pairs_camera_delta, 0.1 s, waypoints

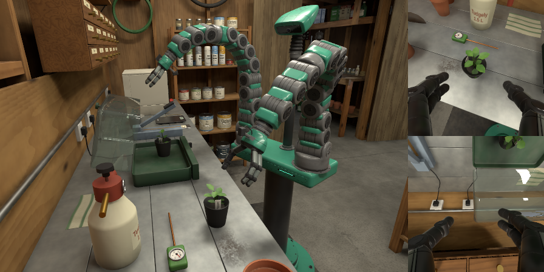R -268 -266 1247, -66 75 4, 30 31 -90, 79, tips 0 -49 146, 12 48 147, -12 47 147. L 100 115 805, -52 85 -1, -49 -29 82, 97, tips 0 58 145, 12 -56 147, -12 -57 147. Camera 532, -2 -94 -33

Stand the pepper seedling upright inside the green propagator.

R: position x=+0 y=+0 z=+0 rotation rx=+0.2 ry=+0.2 rz=+0.1 grip=+1 thumb thumb_x=+0 thumb_y=+0 thumb_z=+0 index index_x=+0 index_y=+0 index_z=+0 middle middle_x=+0 middle_y=+0 middle_z=+0 | L: position x=+4 y=+2 z=-7 rotation rx=-0.3 ry=-0.2 rz=-0.1 grip=+1 thumb thumb_x=+0 thumb_y=+0 thumb_z=+0 index index_x=+0 index_y=+0 index_z=+0 middle middle_x=+0 middle_y=+0 middle_z=+0
